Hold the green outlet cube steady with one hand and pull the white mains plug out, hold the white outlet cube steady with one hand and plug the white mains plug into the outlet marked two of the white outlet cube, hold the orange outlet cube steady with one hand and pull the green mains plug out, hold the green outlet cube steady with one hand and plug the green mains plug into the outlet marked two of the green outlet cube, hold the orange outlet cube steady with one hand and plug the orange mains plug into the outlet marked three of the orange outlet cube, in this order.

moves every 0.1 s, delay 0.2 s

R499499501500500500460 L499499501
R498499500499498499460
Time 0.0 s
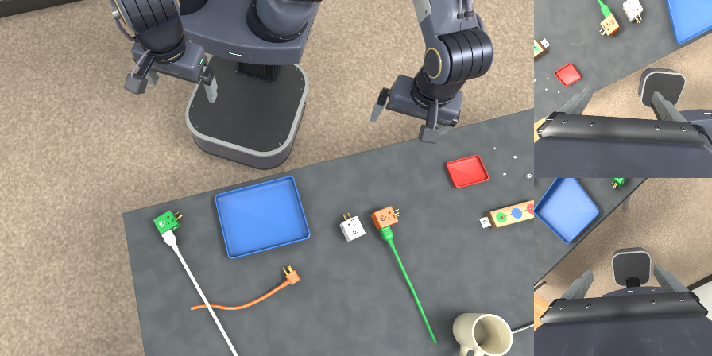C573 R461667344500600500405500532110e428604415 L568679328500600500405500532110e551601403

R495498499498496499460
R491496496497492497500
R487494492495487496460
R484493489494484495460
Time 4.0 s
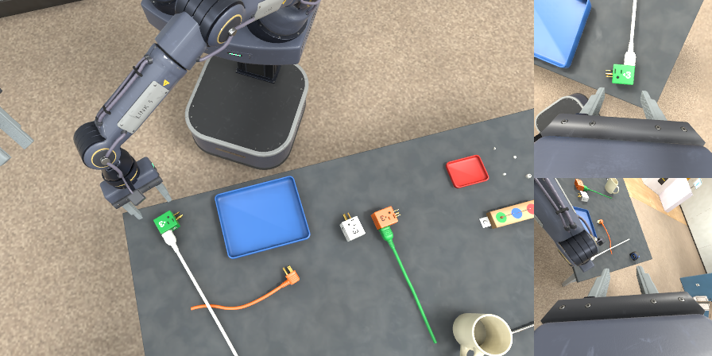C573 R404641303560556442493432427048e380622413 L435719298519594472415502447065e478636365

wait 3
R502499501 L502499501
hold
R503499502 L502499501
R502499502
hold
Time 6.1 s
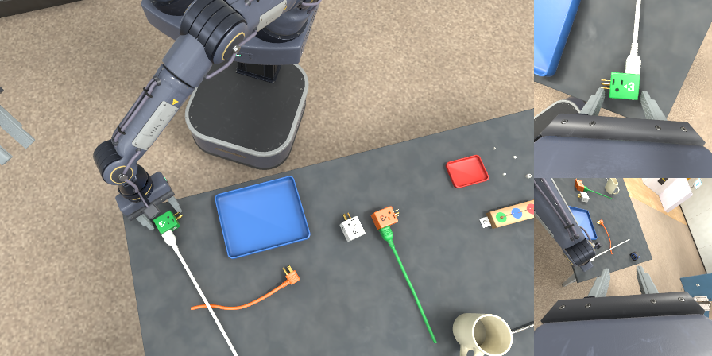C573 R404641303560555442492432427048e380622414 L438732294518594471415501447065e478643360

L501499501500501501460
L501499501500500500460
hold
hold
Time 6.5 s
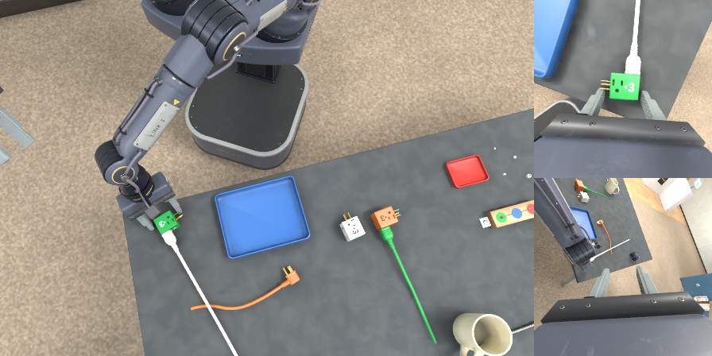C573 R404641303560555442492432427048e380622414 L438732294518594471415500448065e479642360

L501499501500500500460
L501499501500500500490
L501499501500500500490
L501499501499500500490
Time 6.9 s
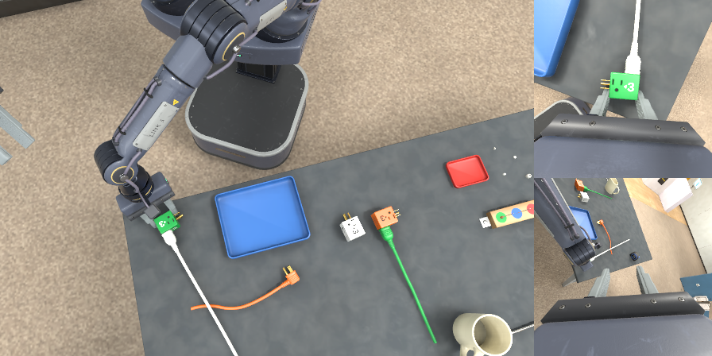C573 R404641303560555442492432427048e380622414 L438732294518594471415500447044e479643360

hold
hold
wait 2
L501491501
L502480502
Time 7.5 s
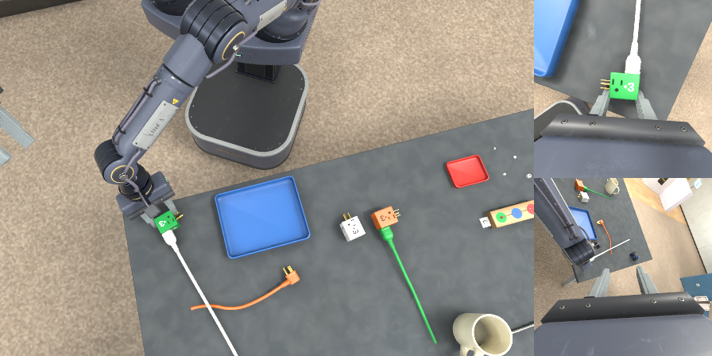C573 R404641303560555442492432427048e380622414 L438732294518594471415500447044e478642360

L503464503
L504453505
L504445505
L504443505
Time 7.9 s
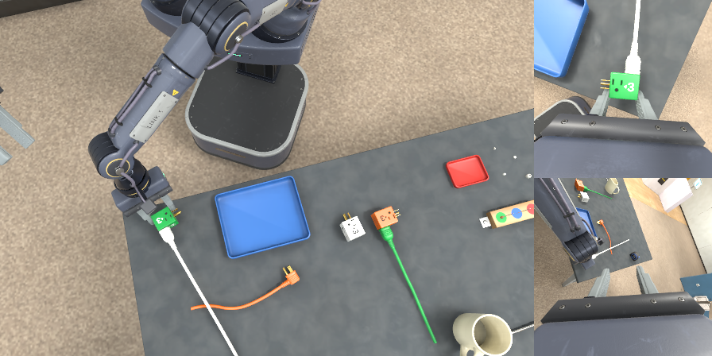C573 R404641303560555442492432427048e380622414 L439722295518594471415500447044e480638362

L505443505
L505442505
L505442505500500500500
L504444505500502500500
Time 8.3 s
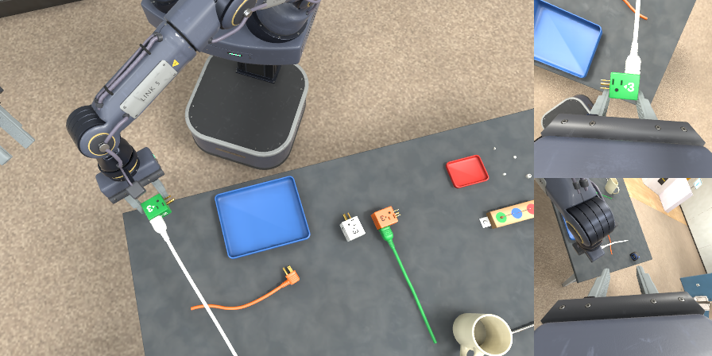C573 R404641303560555442492432427048e380622414 L440698296518594471415500448044e485628367

L503443504500506500500
L503448502500510499500
L502460500499515499500
L500474499499518499500
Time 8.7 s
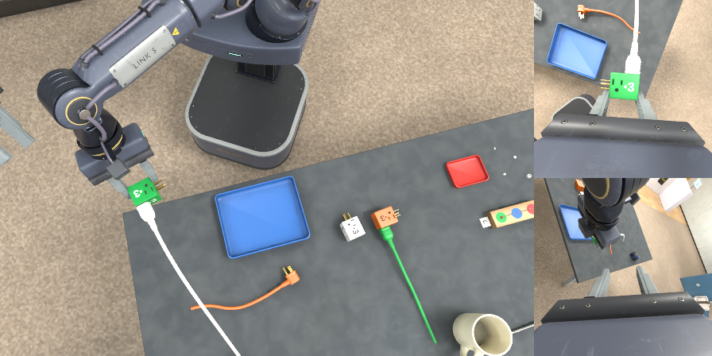C573 R404641303560555442493432427048e380622414 L442675298516594470412500453044e488621371

L499486497498519498500
L499492496498519498500
L499494497498519498500
L500494497497519498500
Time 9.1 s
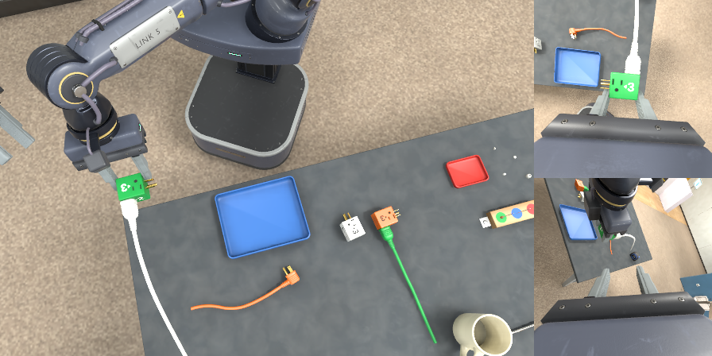C573 R404641303560555442493432427048e380622414 L441665297510593466403502477044e490618372

L499494497497520498500
L499494497497519498500e512497497
L498494497496519498500
L499493497496519497500
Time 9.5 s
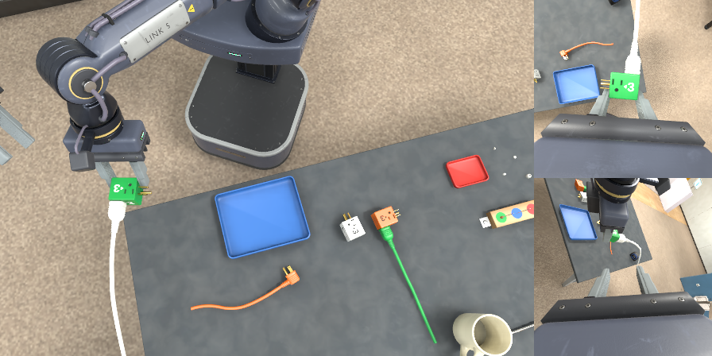C573 R404641303560555442492432427048e380622414 L440663295503592461400504501044e495616373

L499493497496518497500
L498494497495518497500
L499493497495518497500
L499493498495518497500
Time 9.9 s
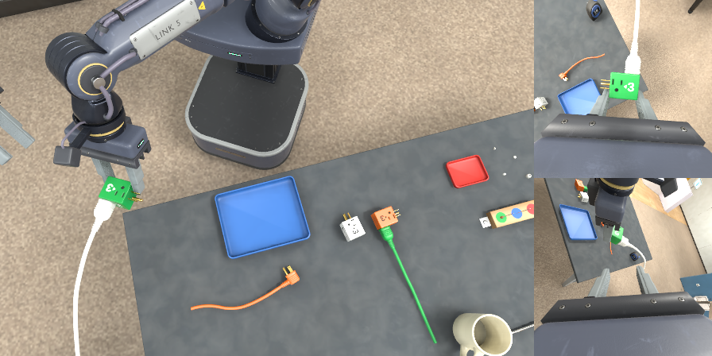C573 R404641303560555442492432427048e380622414 L439661294496590457404509528044e499614373

L499493497494518497500
L499494497494519496500
L498494497494518496500
L498493497493518496500
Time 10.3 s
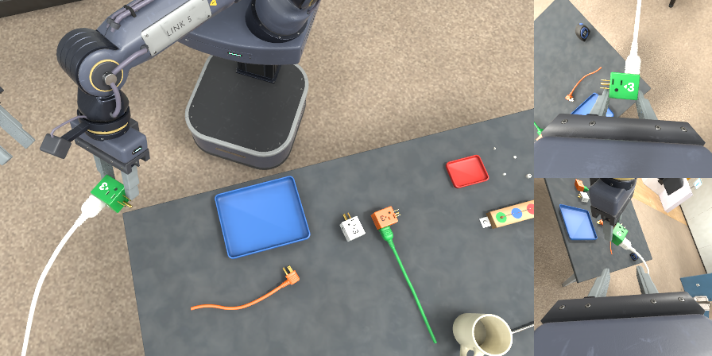C573 R404641303560555442493432427048e380622414 L438659292487587452418517554044e504612373

L498492498493518496500
L499493498493517495500
L499493497492517495500
L499493497492517496500
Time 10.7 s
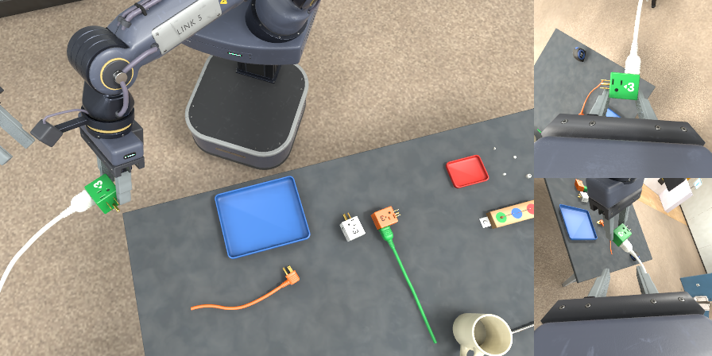C573 R404641303560555442493432427048e380622414 L437656291479583449436528572044e508612373

L499493497492517496500
L498493498491517495500
L499493498491516495500
R502499500 L499493498491516495500
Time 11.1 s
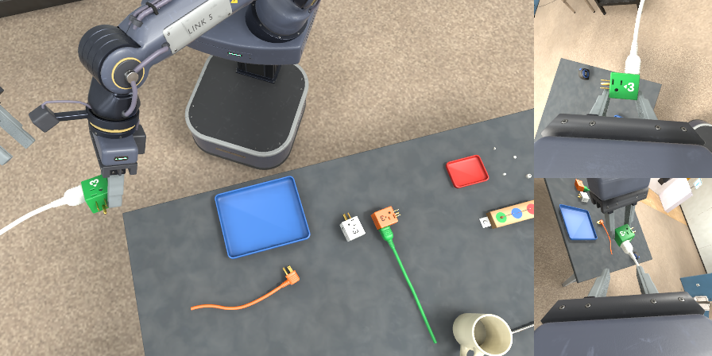C573 R404641303560555442493432427048e380622414 L436654289472579446458541581044e512611373

R506499499 L499493497491516494500
R512500496 L498493497490516494500
R521502491 L498493497490515495500
R527504487 L499493498490514495500
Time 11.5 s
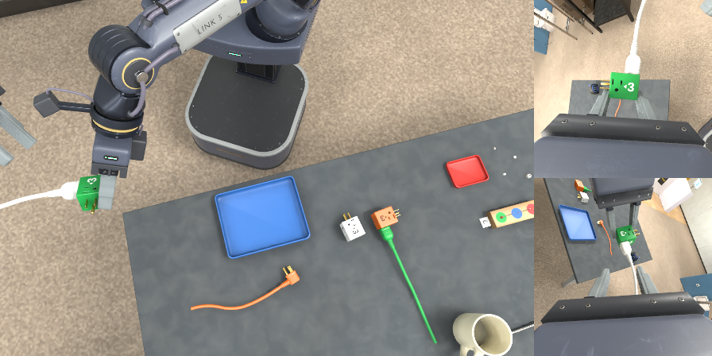C573 R406641302560555442492432427048e380622413 L435651287465574443482554582044e515611373

R526506486 L500494498491512496500
R520507489 L499495499493510497500
R513506492 L499497500496507498500
R507504496 L500498501497504498500
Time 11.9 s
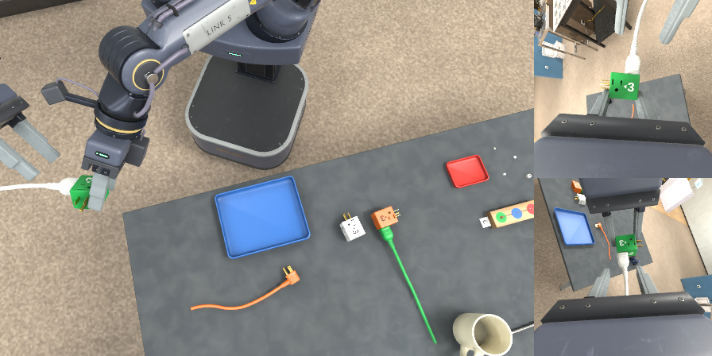C573 R415644296560556442493432427048e384623408 L435649286459569440501566575044e518611372

R503501499 L500498501
R501500500
hold
hold
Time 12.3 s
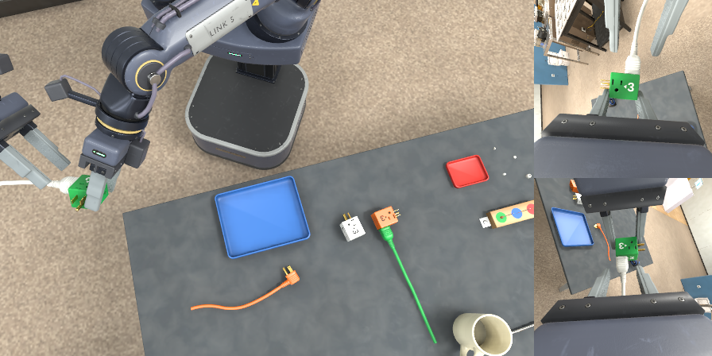C573 R418645294560556442493432427048e385624406 L434649286458568440507568573044e519611372

R501499502
hold
hold
L501499501
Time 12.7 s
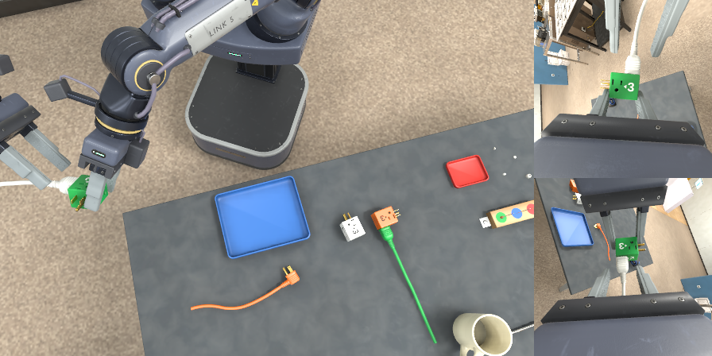C573 R418645294560556442493432427048e385624406 L434649286458568440507568573044e519611372

hold
hold
R500499501
hold
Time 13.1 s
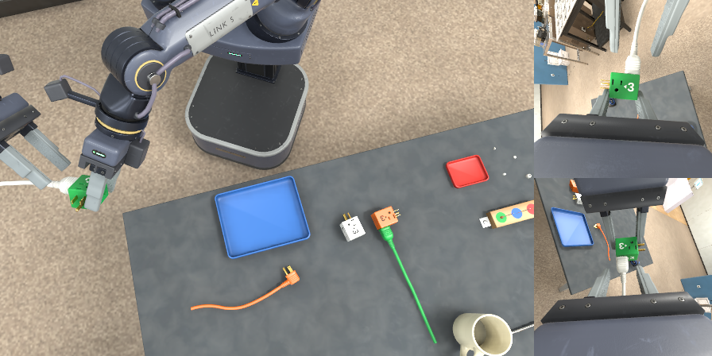C573 R418645294560555442493432427048e385624406 L434649286458568440507568573044e519611372

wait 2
R504503498
R508506495
R511509492
R511508492
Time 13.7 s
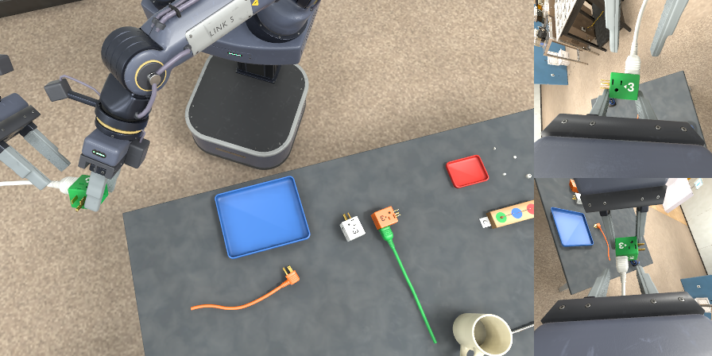C573 R418646294560555442493432427048e385624406 L434649286458568440507568573044e519611372

R509507494
R506504497
hold
R501500501
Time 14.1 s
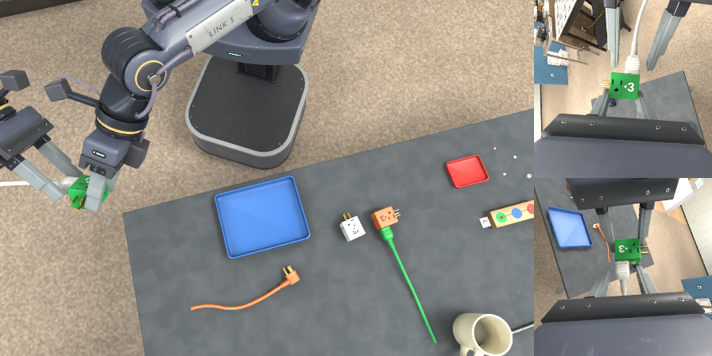C573 R422649290560556442493432427048e387626402 L434649286458568440507568573044e519611372

R501499501500500500460
R501499501500500500460
R501499501500500500460
hold
hold
R500500502
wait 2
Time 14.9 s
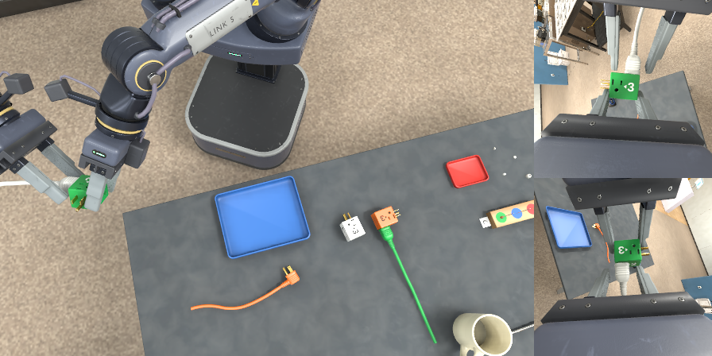C573 R423650290560556442492432427048e387627402 L434649286458568440507568573044e519611372

R501499501500500500460
R501499501500500500471
hold
hold
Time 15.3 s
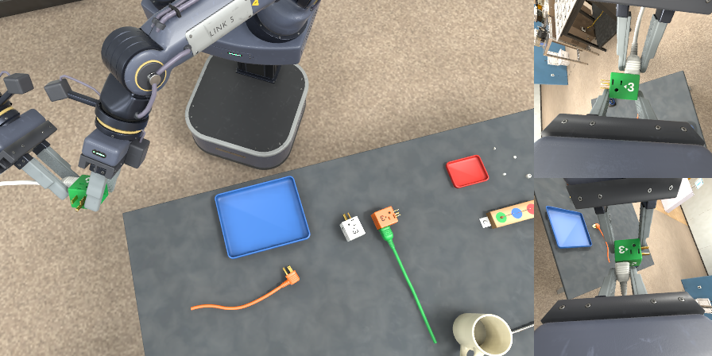C573 R423650290560555442492432427024e387627402 L434649286458568440507568573044e519611372

hold
hold
hold
hold
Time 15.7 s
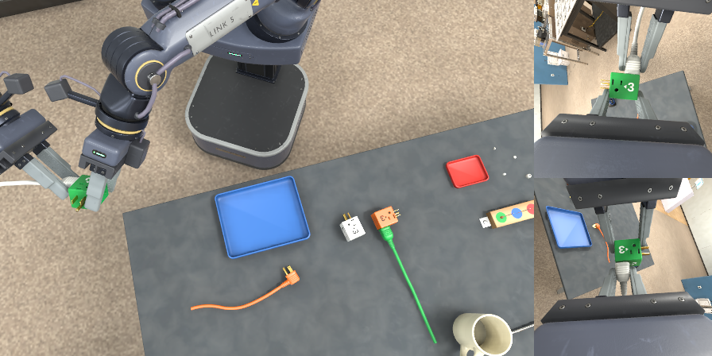C573 R423650290560555442492432427023e387627402 L434649286458568440507568573044e519611372

R499499502 L502499501
R497499502 L504499501
R495499502500501501500 L506499501500500499500
R492499501 L509499500
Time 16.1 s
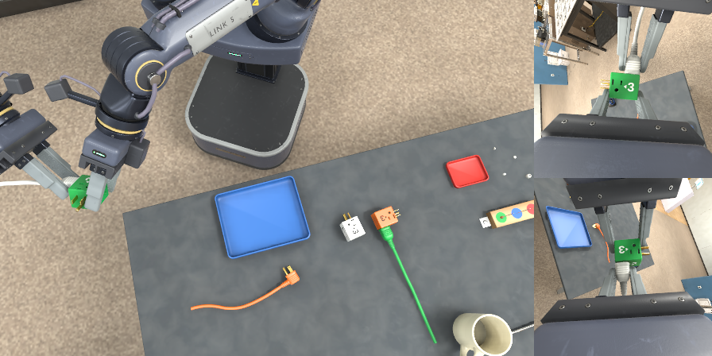C573 R423650290560555442492432427023e387627402 L434649286458568440507568573044e519611372

R489499501 L510499499499500498500
R486499501 L511500498
R482499501
R479499501 L511499498
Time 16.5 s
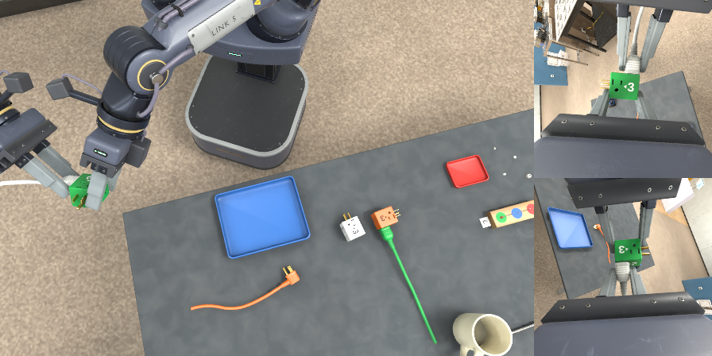C573 R423650290561556443493432427023e387627402 L435648286457568441507568573044e520611372

R474499501 L510499498500499498500
R470498502499503501500 L508499498
R469498502 L509499497500499499500
R470499501 L511499497
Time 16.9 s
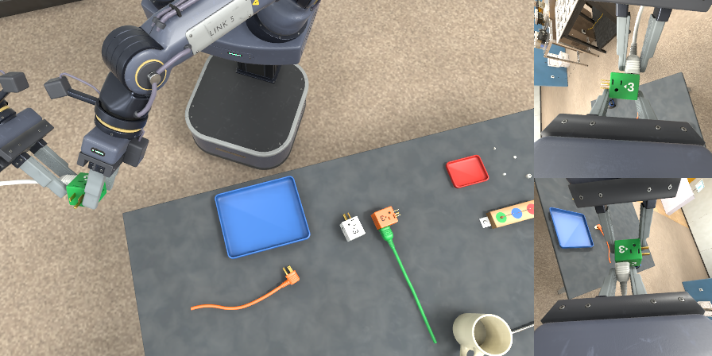C573 R422650291562555444494432427023e386627402 L433649287456568441507568573044e519611372

R472499501
R473499501 L516499496
hold
R476498500
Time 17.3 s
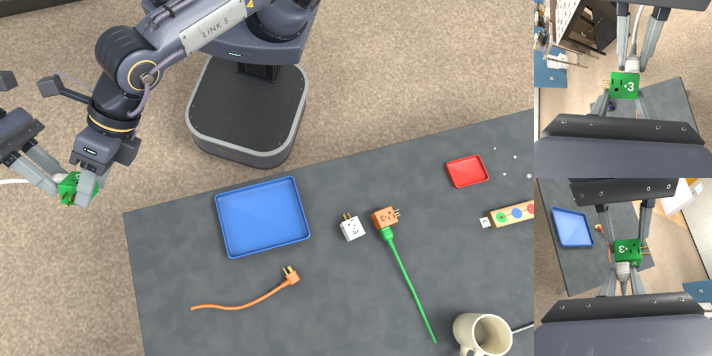C573 R418650291563554444494432427023e385628402 L430649287455567442507568573044e518611371

hold
hold
R498499498500504502500 L520499495499498497500
R515499496500504502515
R516498498 L515498497
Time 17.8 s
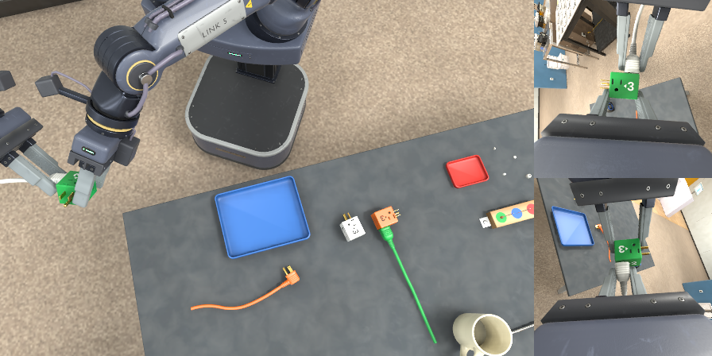C573 R418650291563554444494432427023e385629402 L430649287454567442507568573044e518611371

hold
hold
R500500501
hold
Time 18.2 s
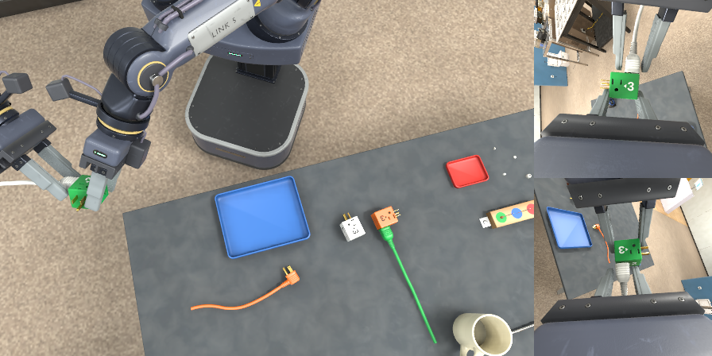C573 R423650290560555442492432427038e387627402 L434649286457568441507568573044e519611372

hold
hold
hold
R501499501
